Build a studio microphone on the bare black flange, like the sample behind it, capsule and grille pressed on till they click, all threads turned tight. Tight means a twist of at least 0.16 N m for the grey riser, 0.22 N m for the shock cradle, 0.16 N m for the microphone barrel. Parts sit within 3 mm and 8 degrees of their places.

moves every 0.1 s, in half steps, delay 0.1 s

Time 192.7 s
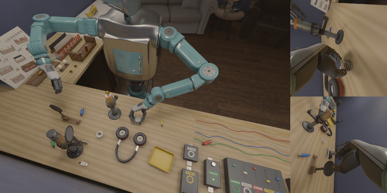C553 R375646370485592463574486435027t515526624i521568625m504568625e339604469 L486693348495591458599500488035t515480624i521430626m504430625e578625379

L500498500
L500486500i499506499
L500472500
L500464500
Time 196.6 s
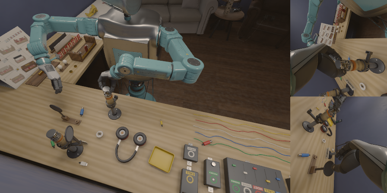C553 R375646370485592463574486435027t515526624i521568625m504568625e339604469 L446639365474591469577501436033t515478624i521430626m504430625e546603362

hold
hold
L500506500
L500512500
L500510500e503498500
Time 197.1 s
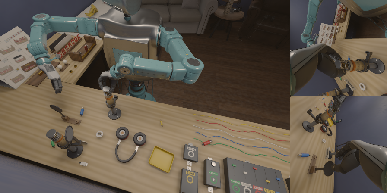C553 R375646370485592463574486435027t515526624i521568625m504568625e339604469 L446640365474591469577501436033t515478624i521430626m504430625e546603362

L500504500
hold
hold
Lt503479495i499514497m500506499
Lt505462486i499525491m500512496
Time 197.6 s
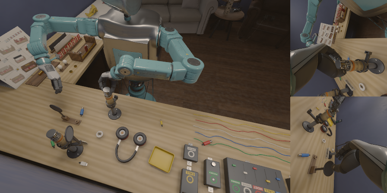C553 R375646370485592463574486435027t515526624i521568625m504568625e339604469 L446641365474591469577501436033t515478624i521430626m504430625e546603362

L500504500t507450475i499534485m500517494
L500508500i498534485m501517493
L500514500t507450474i499535484m501518493
L500520500t507451474
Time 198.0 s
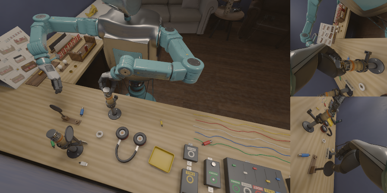C553 R375646370485592463574486435027t515526624i521568625m504568625e339604469 L446641365474591469577501436030t515476624i521431625m503431625e547603362

L500526500
L500530500
L500534500
L499536499
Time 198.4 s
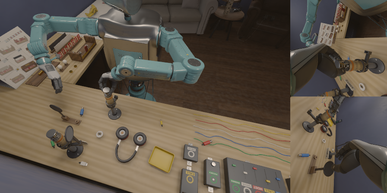C553 R375646370485592463574486435027t515526624i521568625m504568625e339604469 L446642365473591468577501436030t513476624i521431625m503431625e547604363

hold
hold
hold
L499522499
L499512499
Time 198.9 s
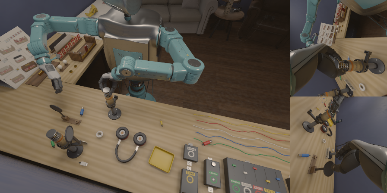C553 R375646370485592463574486435027t515526624i521568625m504568625e339604469 L446643365472591468577502436030t512477624i520432624m503431624e547604363

L499502499
L499496499
L499496499
L500496500
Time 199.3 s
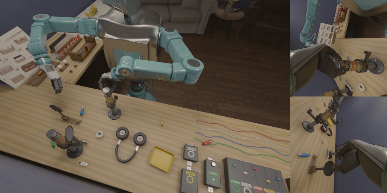C553 R375646370485592463574486435027t515526624i521568625m504568625e339604469 L446642365474591469577501436030t513477624i521432624m503431625e547604362

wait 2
Lt503472491i499517495m501509497
Lt499500500i500501500m500501500
Lt500501500i500499500m500499500
Lt500501500i500499500m500498500
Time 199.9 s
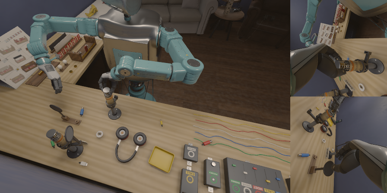C553 R375646370485592463574486435027t515526624i521568625m504568625e339604469 L446642365474592469577501436033t514479625i521431625m503431625e546604362

Lt500501500i500499500m500498500
L500500500t500501500i500498500m500498500
Lt501508499i500491500m500492500
Lt501506500i500490500m501493500
Lt501503500i500494500m501497500
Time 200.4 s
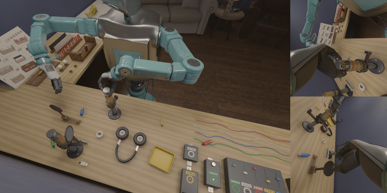C553 R375646370485592463574486435027t515526624i521568625m504568625e339604469 L446642365474591469577501436041t514482624i521427625m503426625e546604362

Lt501499500i499500500m501500500
Li500502500
Lt500498500
Lt500499500
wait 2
R499500496501506493500t500502500i500499500m500499500 L500490500t500503500i500497500m500497500
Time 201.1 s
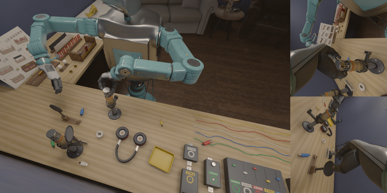C553 R375646370485592463574486435027t515526624i521568625m504568625e339604469 L446642365474591469577501436046t515484624i521422625m504423625e546604362

R494500489504516487500t501511498i500494499m500497499 L501478499
R492500480507530479500t500504500i500498500m500499500 L509464494501496501500
R489500472507542470500t501511497i500493498m500496499 L520454489503492503500e524478507
R485498464513556462500t500495501i500502501m500500501 L546458478506482506500e549478516
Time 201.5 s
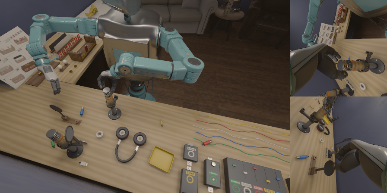C553 R374646368489594467565482426017t515533623i521564625m504566625e339604468 L447637365474591469578501437051t515486624i521420625m504420625e547602363

R482500459519564459500 L573470465507472507500
R482500453523570461500e503478452 L597486453510464507500
R484500455526570464500m500501500e508474445 L610494446510456507500
R483498460526564469500e511476448 L615500443508452506500
